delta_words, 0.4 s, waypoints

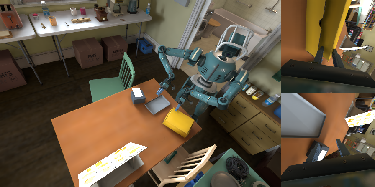R 324 999 861, -54 60 -59, -1 -71 -70, 54. L 497 1045 724, -45 58 -67, -32 -81 -49, 29. Base. Camera 1147, 12 76 64, 99 -16 0

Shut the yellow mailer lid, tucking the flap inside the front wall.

R left 55 up 14 away 32 tipnear 3 cw 3 tipright 22 L right 2 down 1 away 2 tipaway 12 tipright 8 open 8 B500500500
